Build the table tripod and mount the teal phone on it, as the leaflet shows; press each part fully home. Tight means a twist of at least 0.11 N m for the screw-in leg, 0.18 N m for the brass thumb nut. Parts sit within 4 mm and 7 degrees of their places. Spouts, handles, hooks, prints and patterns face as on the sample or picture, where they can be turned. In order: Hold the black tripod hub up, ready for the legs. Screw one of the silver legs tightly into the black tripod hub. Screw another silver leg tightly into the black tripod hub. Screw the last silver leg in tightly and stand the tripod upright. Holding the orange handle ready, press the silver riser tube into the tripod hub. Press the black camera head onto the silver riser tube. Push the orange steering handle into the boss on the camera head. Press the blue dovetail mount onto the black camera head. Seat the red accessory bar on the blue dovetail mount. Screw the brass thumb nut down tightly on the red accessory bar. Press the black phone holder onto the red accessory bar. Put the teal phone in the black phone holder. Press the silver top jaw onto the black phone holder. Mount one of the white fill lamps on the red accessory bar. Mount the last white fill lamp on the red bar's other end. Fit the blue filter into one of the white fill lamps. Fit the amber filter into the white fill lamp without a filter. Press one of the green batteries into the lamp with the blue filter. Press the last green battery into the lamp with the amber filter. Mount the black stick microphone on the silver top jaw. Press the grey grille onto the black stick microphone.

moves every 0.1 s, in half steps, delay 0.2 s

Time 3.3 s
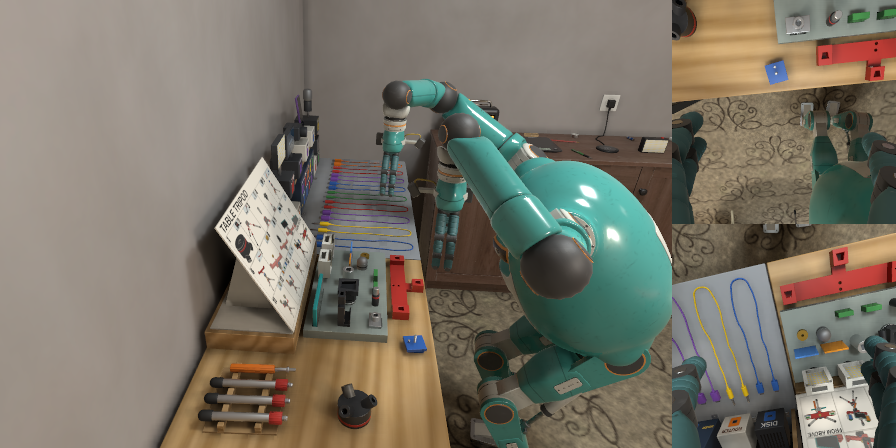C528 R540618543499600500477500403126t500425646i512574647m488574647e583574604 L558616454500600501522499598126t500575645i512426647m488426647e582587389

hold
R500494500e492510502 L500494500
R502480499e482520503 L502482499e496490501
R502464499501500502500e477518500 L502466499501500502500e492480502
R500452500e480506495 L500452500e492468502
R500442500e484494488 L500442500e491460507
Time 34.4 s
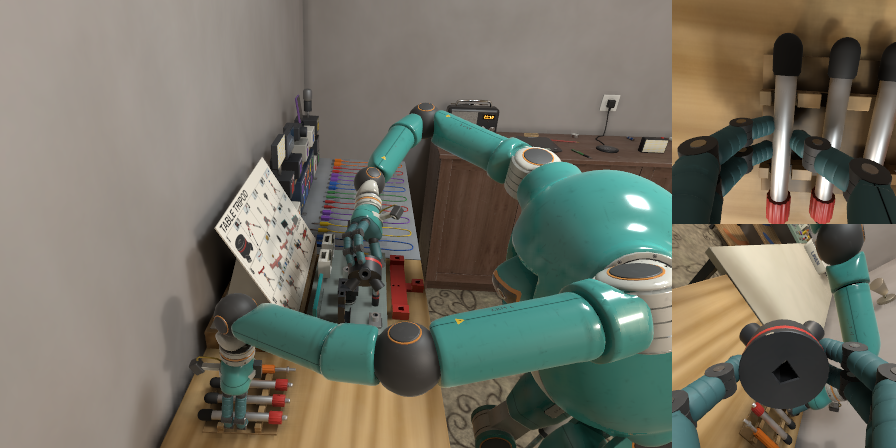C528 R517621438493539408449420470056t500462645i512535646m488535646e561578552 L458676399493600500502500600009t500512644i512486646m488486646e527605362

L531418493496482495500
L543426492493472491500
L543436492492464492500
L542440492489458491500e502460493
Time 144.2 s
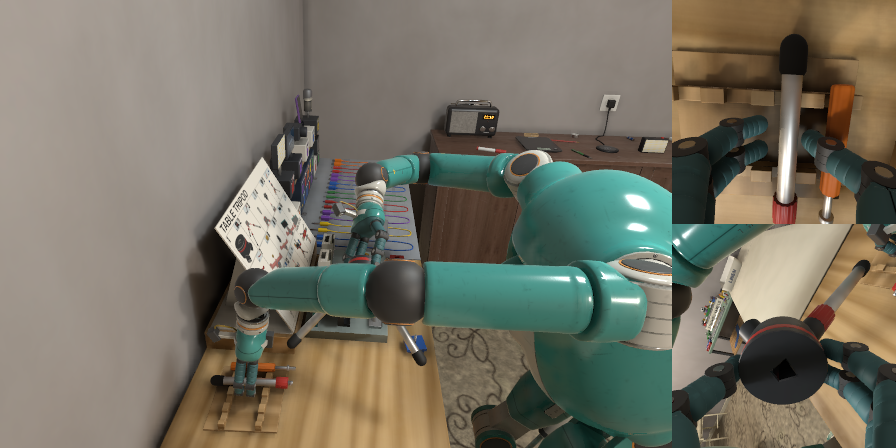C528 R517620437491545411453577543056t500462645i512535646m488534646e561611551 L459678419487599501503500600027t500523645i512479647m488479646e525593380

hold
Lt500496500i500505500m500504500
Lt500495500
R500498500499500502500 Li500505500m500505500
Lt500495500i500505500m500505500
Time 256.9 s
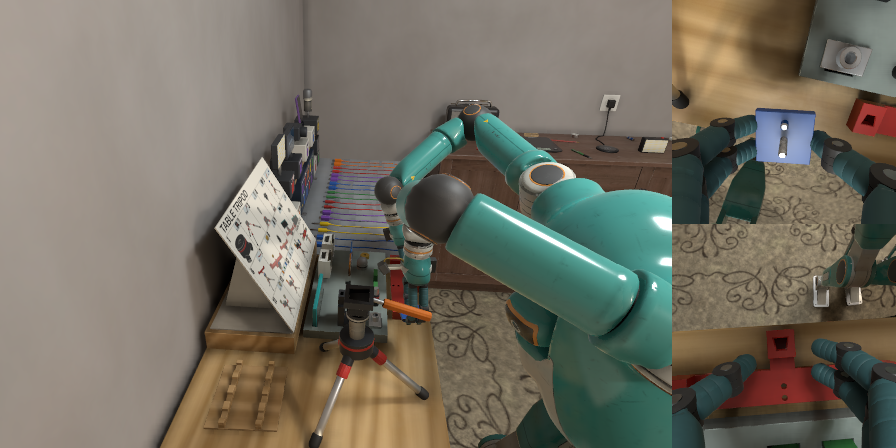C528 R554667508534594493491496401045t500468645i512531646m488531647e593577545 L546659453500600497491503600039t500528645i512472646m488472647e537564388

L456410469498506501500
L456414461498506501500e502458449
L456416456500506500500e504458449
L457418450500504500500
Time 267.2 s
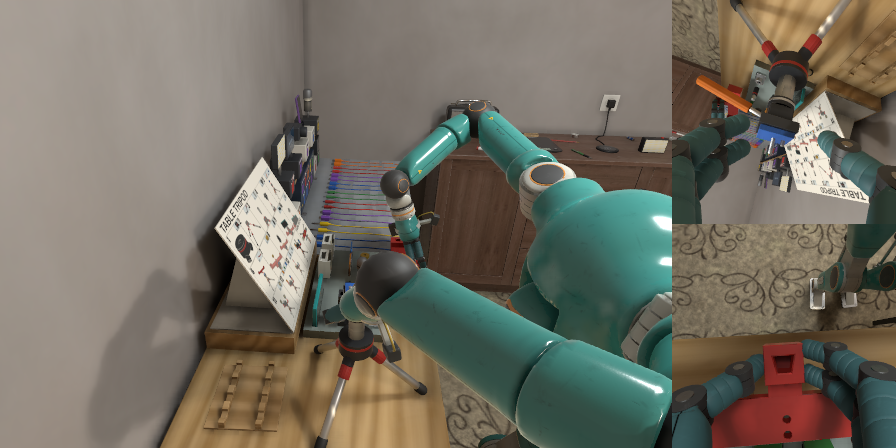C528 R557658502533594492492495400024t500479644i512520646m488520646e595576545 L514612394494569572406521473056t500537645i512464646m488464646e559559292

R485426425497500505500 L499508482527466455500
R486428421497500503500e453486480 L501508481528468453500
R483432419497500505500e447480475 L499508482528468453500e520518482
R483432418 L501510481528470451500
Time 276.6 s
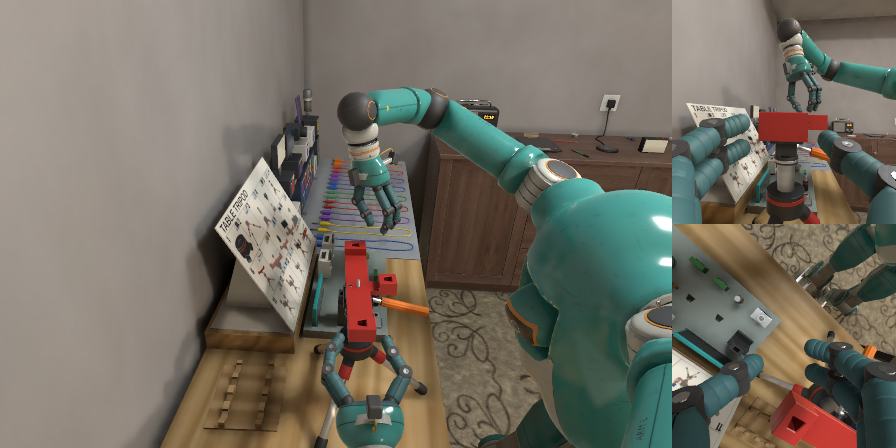C528 R524607461522598497567483428034t500474645i512525646m488525647e557562520 L513617381495467594600501506056t500537645i512464646m488464646e555586286

R500526566492454508500 L501494512
R500528565494452508500
R500530565493452506500e540510532 L500500500
R500530565493452506500
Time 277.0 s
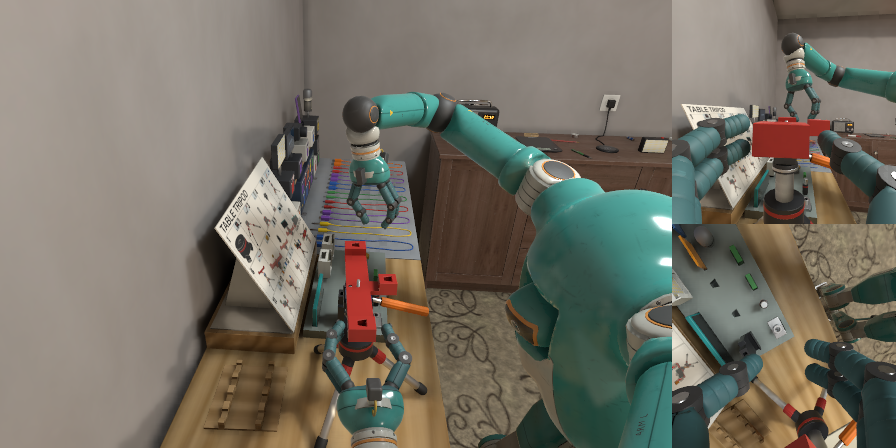C528 R524613476517598497588483456034t500473645i512525646m488525647e565567529 L514616385494468595600501506056t500537645i512464646m488464646e555586287

R500532565494452508500
R499534563496452507500
R499534563495452505500
R499536563495452505500
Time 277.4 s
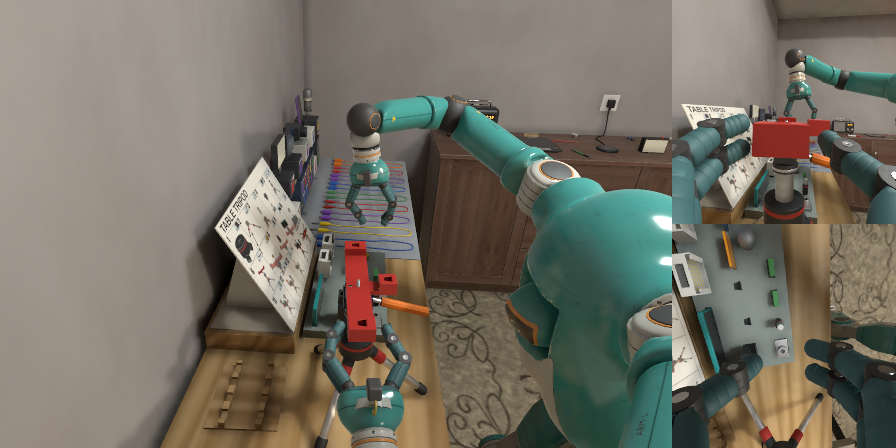C528 R524620490513599498599487491034t500473645i512525646m488525647e574570536 L514616385494468595600501506056t500537645i512464646m488464646e554586287

R498538561496454507500
R500540560496452507500
R500540558498452507500
R500540558498452507500
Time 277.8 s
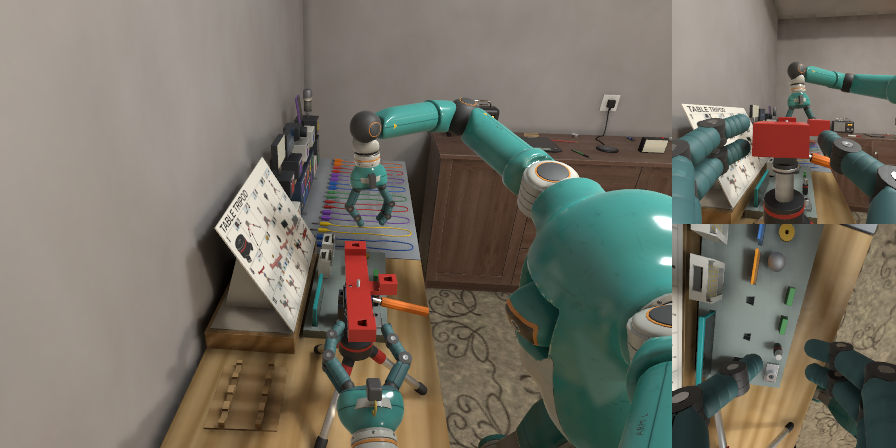C528 R523628503509600499596492525034t500473645i512525646m488525647e583572541 L514616385494468595600501506056t500537645i512464646m488464646e554586287

R499542556498452507500
R499544556500452506500
R500548558500454506500
R500552560499458504500
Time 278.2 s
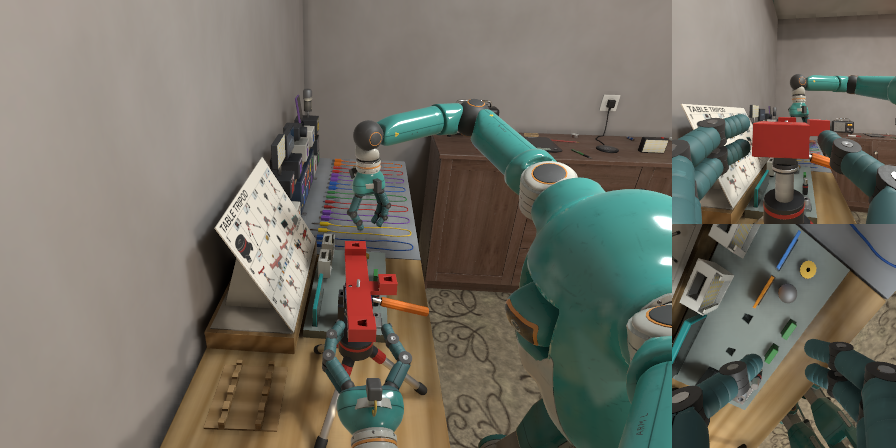C528 R523637515504600499582497557034t500473645i512525646m488525647e590574544 L514616385494468595600501506056t500537645i512464646m488464646e554586287

R501558562499464504500
R498564561501470504500
R498564552501480504500
R501560539501490502500
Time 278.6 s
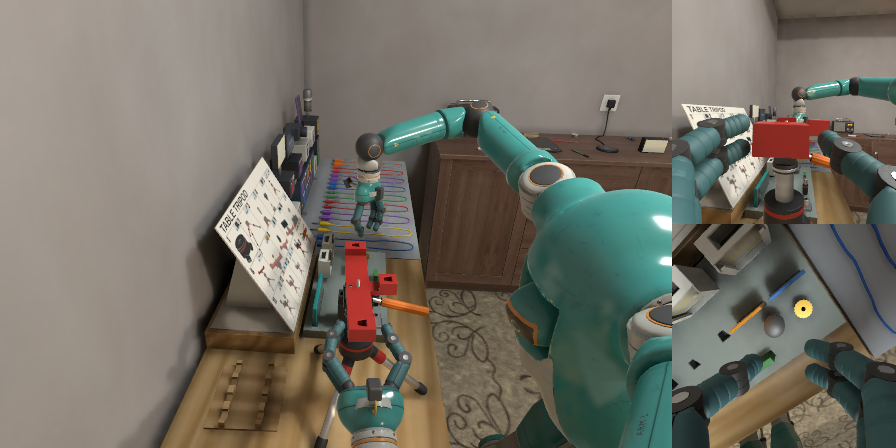C528 R523649529501600500562500579034t500473645i512525646m488525647e594575545 L514616385494468595600501506056t500537645i512464646m488464646e555586287

R500548521
R500536506
R500520500
hold
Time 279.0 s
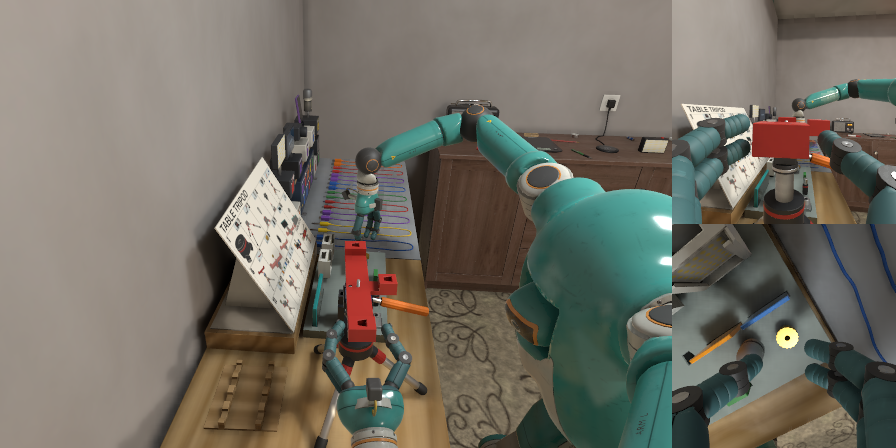C528 R523660536500600500556500583034t500473645i512525646m488525647e594578546 L514616385494468595600501506056t500537645i512464646m488464646e554586287

hold
hold
R501518502500498500500 L499500502500498500500
R501536504
R501546504
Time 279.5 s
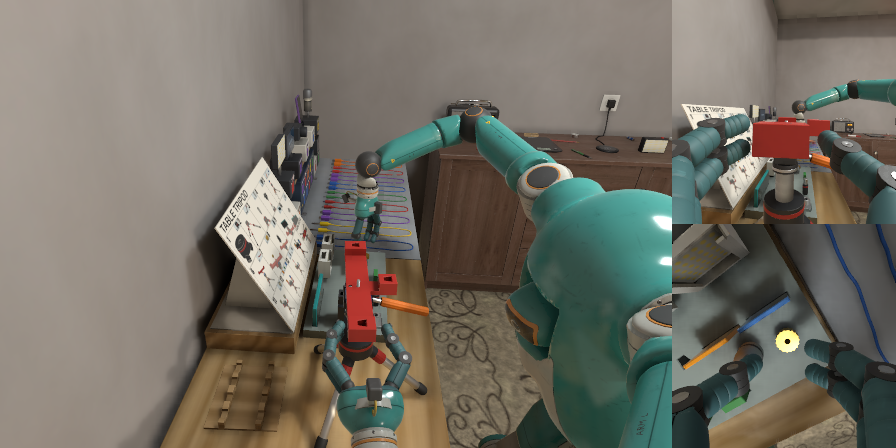C528 R523662536500600500556500583034t500473645i512525646m488525647e593579546 L513616385494468595600501506056t500537645i512464646m488464646e554586287

R501542502 L500498500t500496500i500504500m500504500
R500536500 Lt500495500i500505500m500505500
R500528500 Lt500495500
R502516499 Lt500495500i500505500m500505500
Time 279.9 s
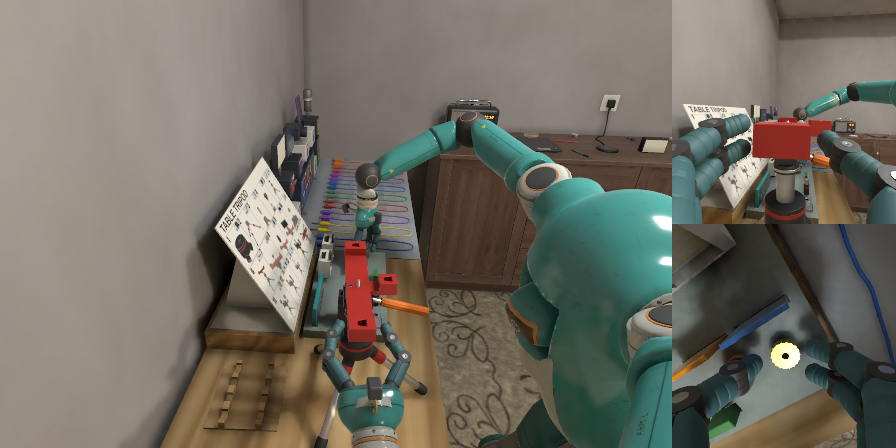C528 R523671536500600500556500583034t500473645i512525646m488525647e592582546 L513615385493468594600501507053t500536645i512465646m488465646e555586287

Lt500495500i500505500m500505500
R500500500 Lt500495500i500505500m500505500
Lt500495500i500505500m500505500
Lt500500499i500499500m500505500
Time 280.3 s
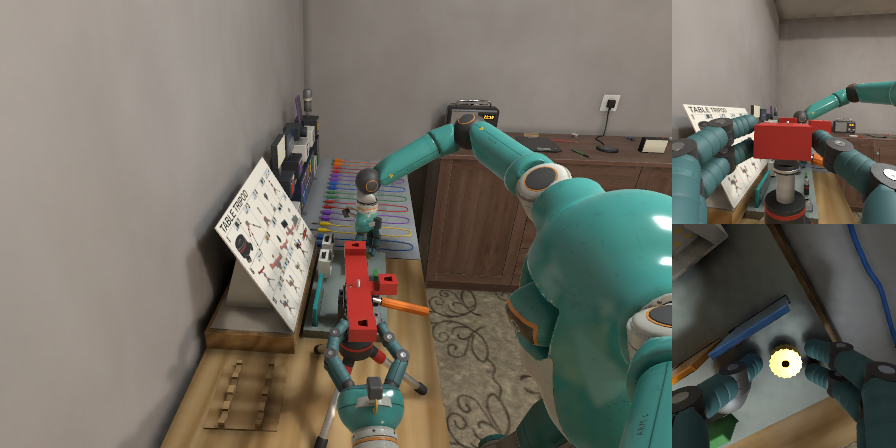C528 R523674536500600500556500583034t500474645i512525646m488525647e591583546 L513615385493468594600501507042t500530646i512471646m488471646e555585287

Lt500493498i500505499m500504499
Lt500479493i500516496m500515496
Lt500466485i500526491m500524491
Lt500464482i500528489m500528489
Lt500464483i500529489m500529489
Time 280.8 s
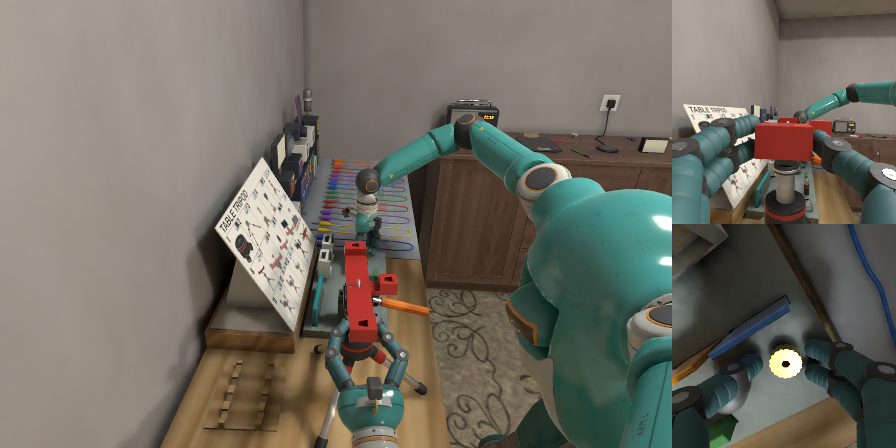C528 R523674536500600500556500583034t500474645i512525646m488525647e591583546 L513615385493468594600501507038t500528645i512473646m488474646e555585287

Lt500465483
hold
Rt500504500i500496500m500496500
Rt500505500m500495500
Rt500505500i500496500m500495500
Rt500505500i500496500m500495500
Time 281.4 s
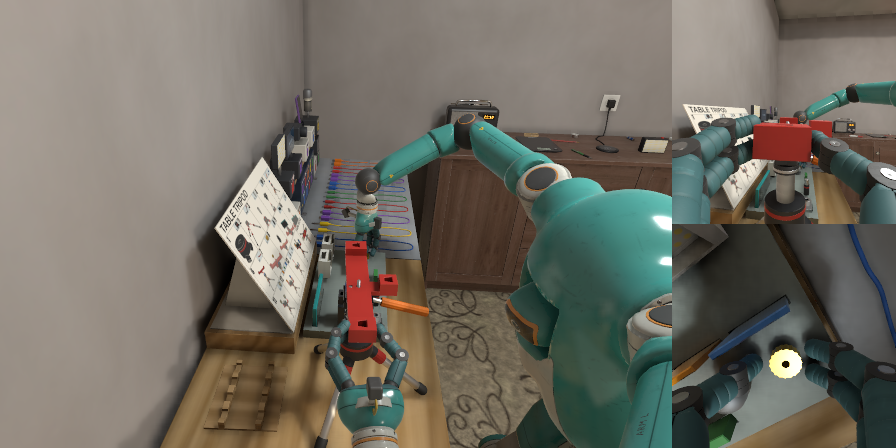C528 R523674536500600500556500583033t500474645i512524646m488525647e591583546 L513615385493468594600501507035t500526644i512473646m488474646e555585287

Rt500505500i500496500m500495500
Rt500505500i500496500m500495500
Rt500502500i500496500m500495500
Rt500506498i500496499m500495498
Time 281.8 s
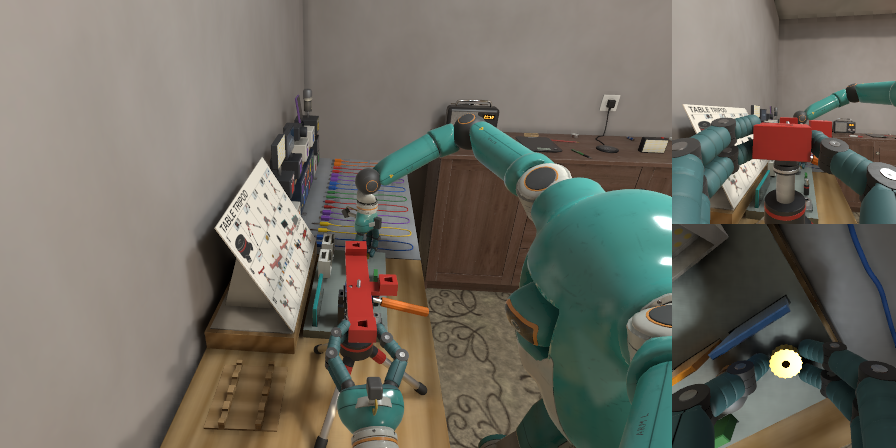C528 R523674536500600500556500583022t500480645i512519646m488519647e591583546 L513615385493468594600501507035t500526644i512473646m488474646e555585287

Rt500520491i500486495m500485494
Rt500532482i500477489m500476488
R500496500t500534479i500474487m500473486
R500478500t500533480i500473487m500472486
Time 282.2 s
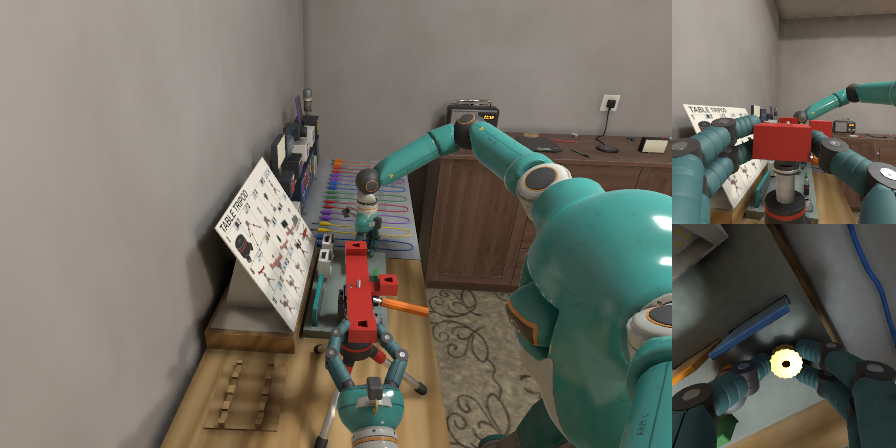C528 R523674536500600500556500583017t500483645i512517646m488516647e591583546 L513615385493468594600501507035t500526644i512473646m488474646e555586287

R499456496t500532481
R496434480
R495418462
R494412443
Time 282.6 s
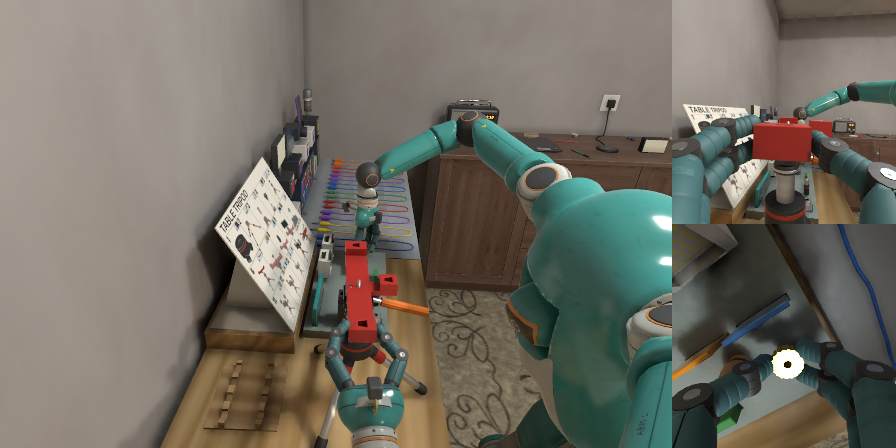C528 R523668536500600500556500583015t500484644i512517646m488516646e592582546 L513615385493468594600501507035t500526644i512473646m488474646e555585287

R495414431
R493418423e487478491
R492422421e478480490
R492424419498500501500e472490489
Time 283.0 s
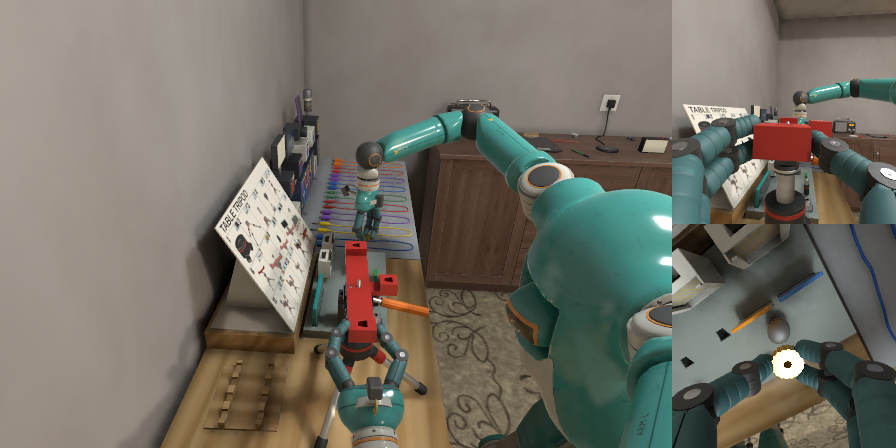C528 R522649523499600501556500583015t500484644i512517646m488516646e593577545 L513615385493468594600501507035t500526644i512473646m488474646e555586287

R493426417e468494488
R493432415e458490483
R490432413500500500500e450490479
R491434411
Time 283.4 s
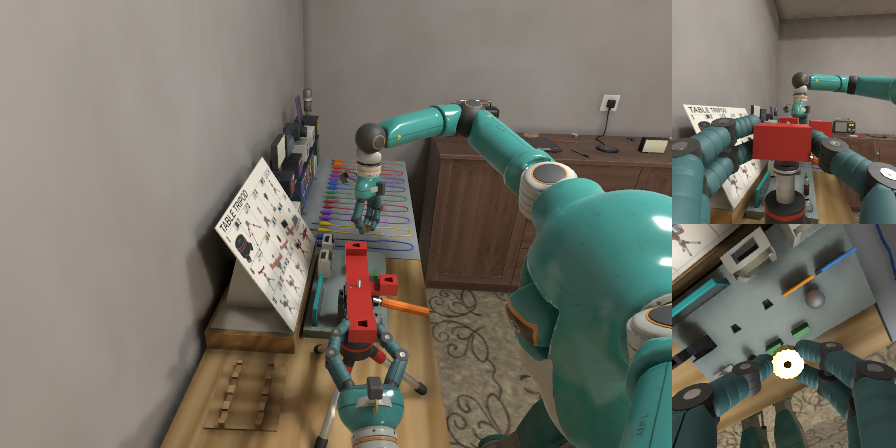C528 R521633505499600500556500583015t500484644i512517646m488516646e588574543 L513615385493468594600501507035t500526644i512473646m488474646e555586287

R491438409
R490438407
R492442405498500501500 Lt500466484m500529488
R492444405
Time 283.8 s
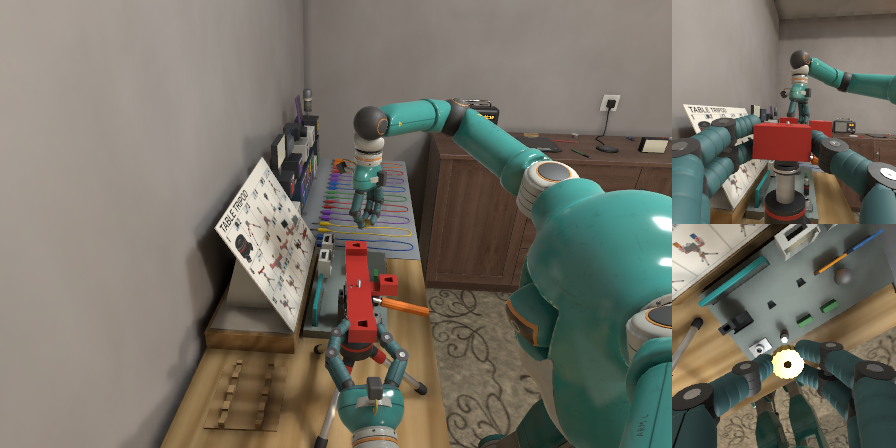C528 R519619486499600500556500583015t500484644i512517646m488516646e576572538 L513615385493468594600501507035t500526644i512473646m488474646e555586287

R491448403e438474443
R491450401501500502500e440470436
R490452399e443470431 Le497498503
R490458397
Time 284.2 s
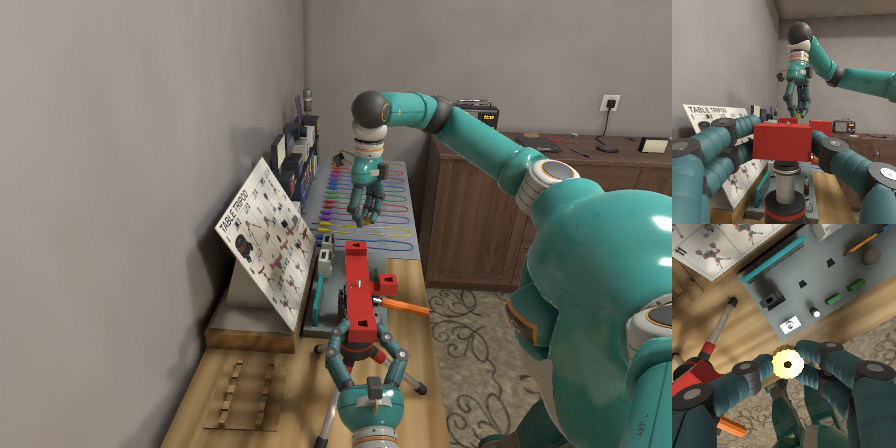C528 R517607465498600500556501583015t500484644i512517646m488516646e562568527 L513615385494468594600501507035t500526644i512473646m488474646e555586287

R490460397
R491470396
R491472394e467464412
R490480393499500502500e476458409
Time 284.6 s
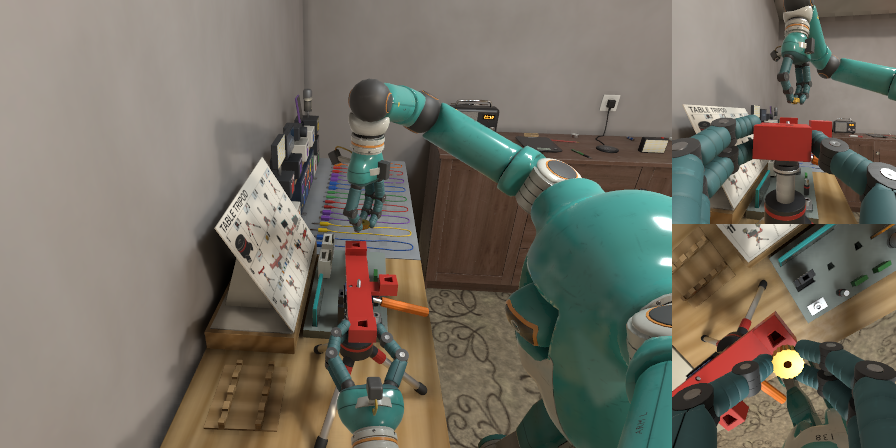C528 R515598443498600501556501583015t500484644i512517646m488516646e550562510 L513615385493468594600501507035t500526644i512473646m488474646e554585287

R491490394t500531483i500472487e480472414
R492510413
R492522436
R497532468
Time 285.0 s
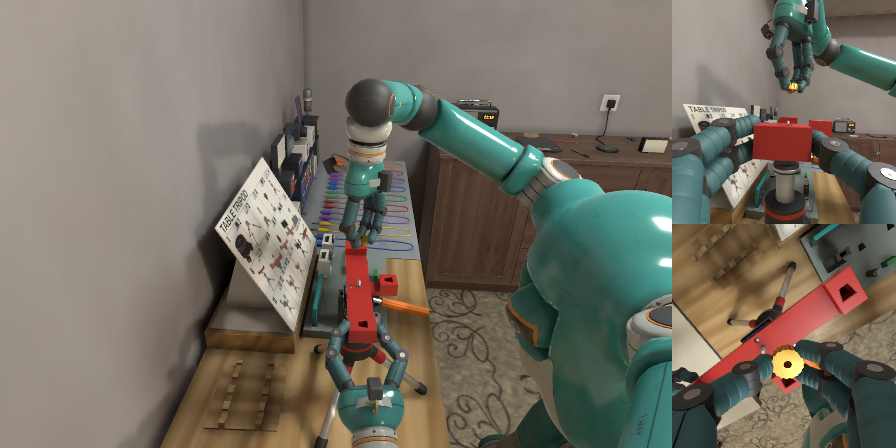C528 R513595421497600500556501583015t500484644i512517646m488516646e543555491 L513615385493468594600501507035t500526644i512473646m488474646e554585287

R499532490
R500520500
R501508502
hold
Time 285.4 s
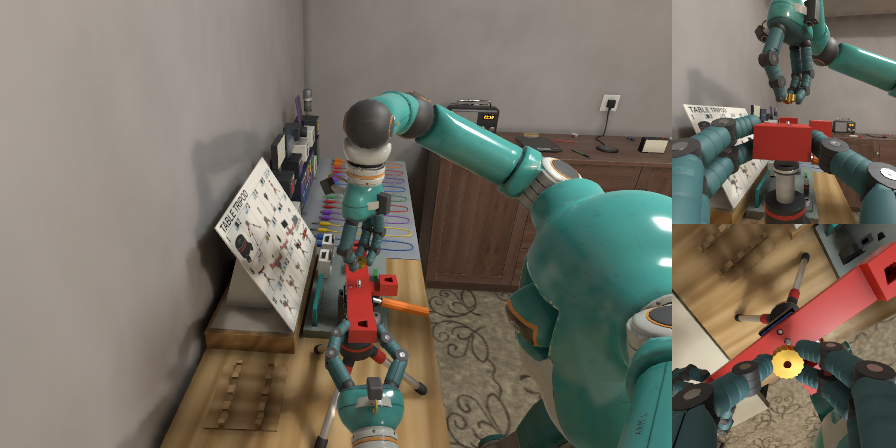C528 R513602414497600500556501583015t500484644i512517646m488516646e540557484 L513615385493468594600501507035t500526644i512473646m488474646e554585287

hold
R502510499
R504522499501500498500
R502526501
R500522500
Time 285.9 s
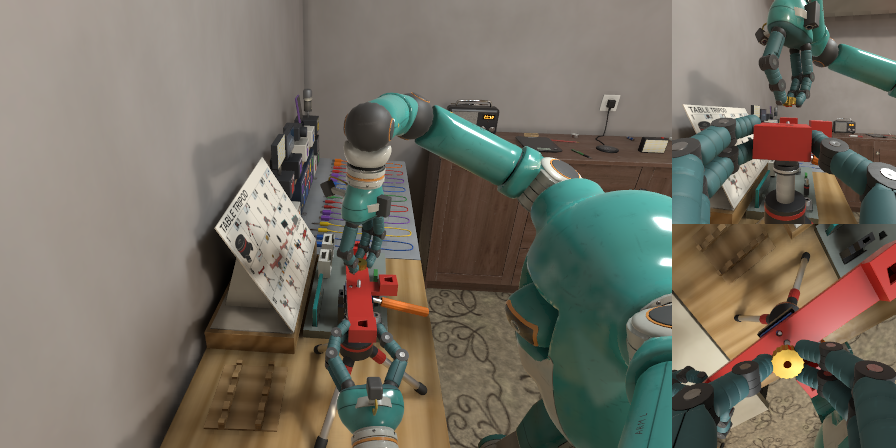C528 R513603414497600500556502583015t500484644i512517646m488516646e540558484 L513615385493468594600501507035t500526644i512473646m488474646e554585287

R500516500
R500512500
R500510500
R500510500
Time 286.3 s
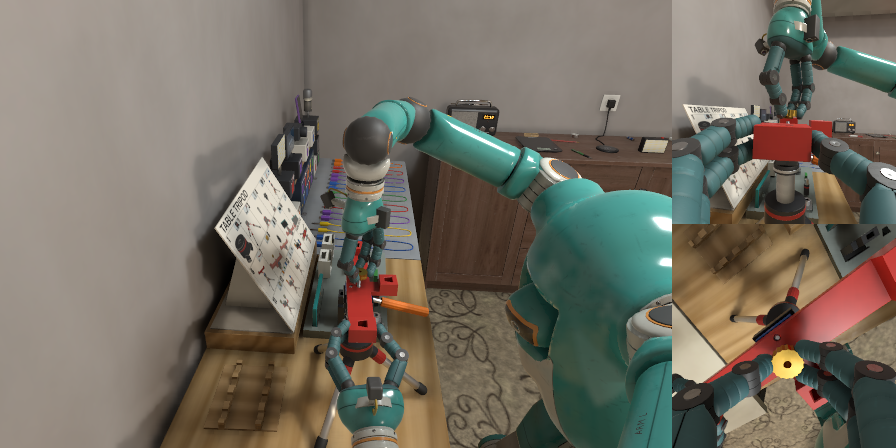C528 R513607414498600501556500583015t500484644i512517646m488516646e539560484 L513615385494468594600501507035t500526644i512473646m488474646e554585287

R500506500
hold
hold
R502504499499500502500
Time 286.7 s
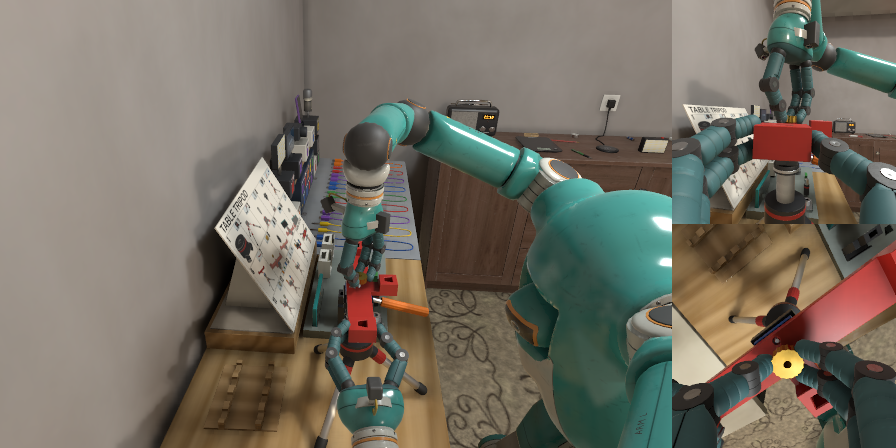C528 R513609414498600501556501583015t500484644i512517646m488516646e539561485 L513615385493468594600501507035t500526644i512473646m488474646e554585287

R502506501497500503500
R501508502
R500506500498500501500
R500504500498508501500
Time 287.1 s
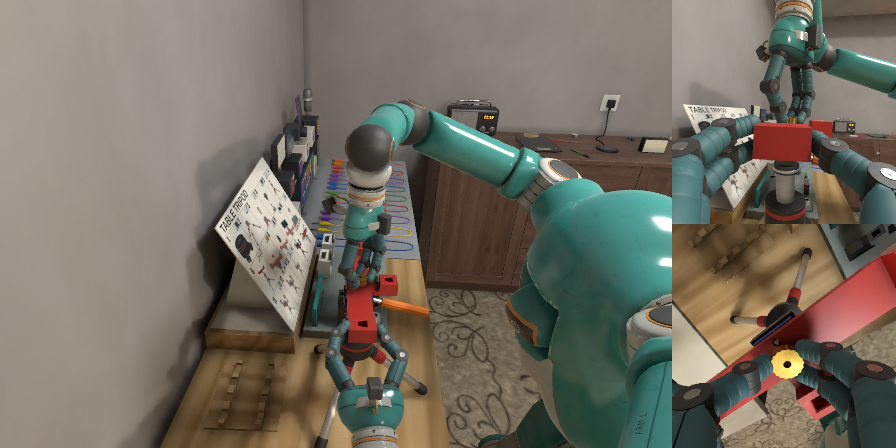C528 R513610415497600499556503583015t500484644i512517646m488516646e539562486 L513615385494468594600501507035t500526644i512473646m488474646e554585287

R500504500498518501500
R500504500499536498500
R500504500499554498500
R498504501498574499500e506484498
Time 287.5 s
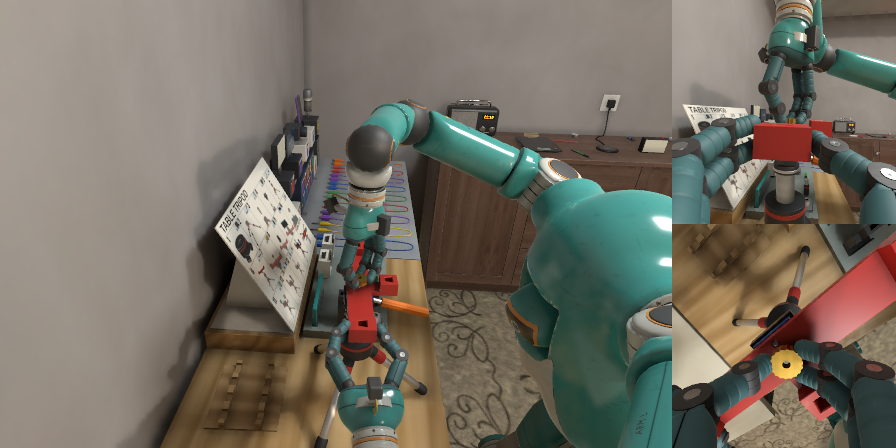C528 R513611415496600499563503577015t500483645i512516646m488516646e539562487 L513615385494468594600501507035t500526644i512473646m488474646e554585287

R499504502498590499500
R499504502498598499500
R499504502498598499500
R501504502498598499500
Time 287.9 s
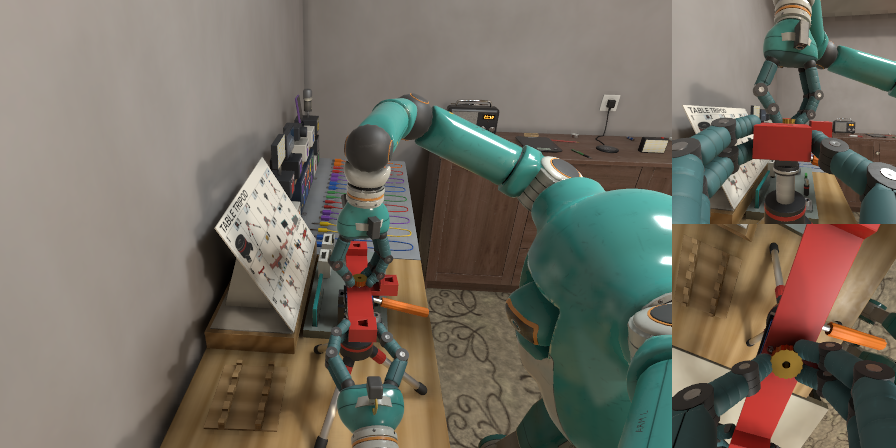C528 R513611415497600499595503531015t500483645i512516646m488516646e540559486 L513615385494468594600501507035t500526644i512473646m488474646e554585287

R501504504498600499500
R501504504498600499500e512480505
R501504504498598499500
R503504503498598499500 Lt500466485i500530489m500530488
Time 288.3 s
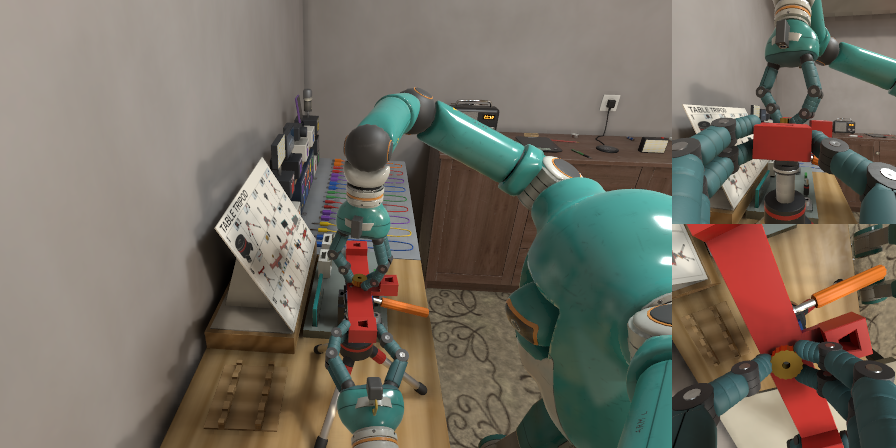C528 R513611415497600499592502460015t500483645i512516646m488516646e541556486 L513615385494468594600501507035t500526644i512473646m488474646e554585287

R503504503498596499500
R503504503498584499500
R503504503499568498500
R503504503499546498500
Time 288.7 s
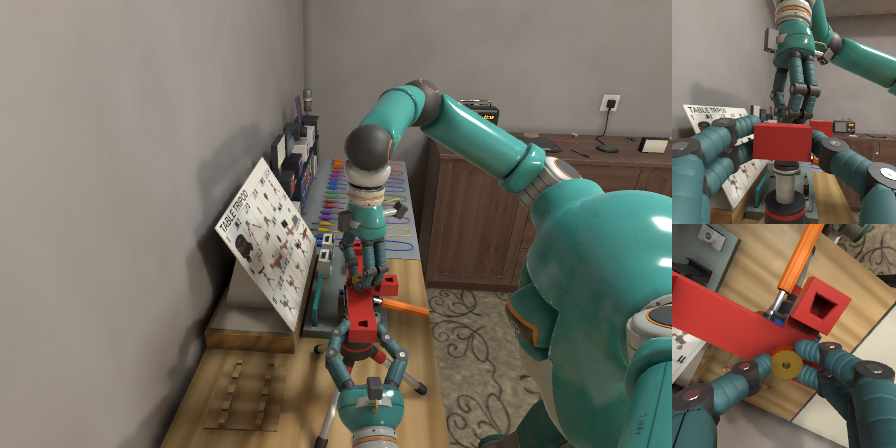C528 R513611416497600498545500411015t500483645i512516646m488516646e544552486 L513615385494468594600501507035t500526645i512473646m488474646e554585287

R502502501500528500500
R502498501
R502496501
hold
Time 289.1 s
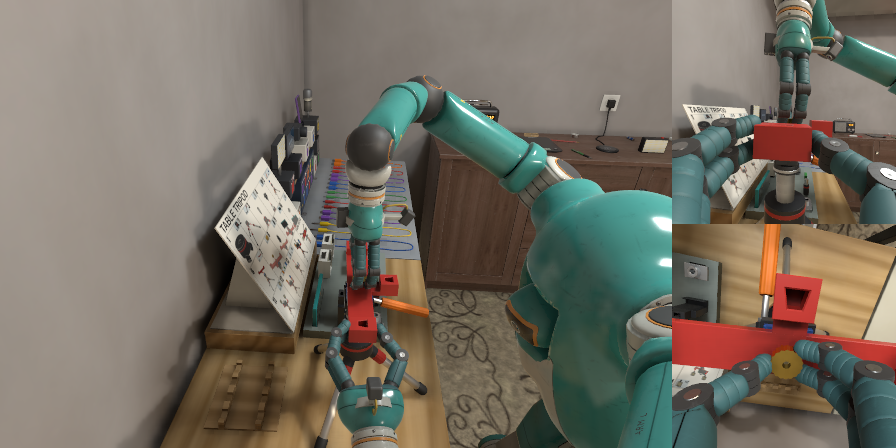C528 R513611416496600498516499401015t500483645i512516646m488516646e545550486 L513615385494468594600501507035t500526645i512473646m488474646e554585287

R502496501
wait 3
R501496502
R501496502502500499500t500525488i500479491m500479491
Rt500509497i500492498m500492498
Rt500499500i500501500m500501500
R502498501500500500500t500498500i500502500m500502500
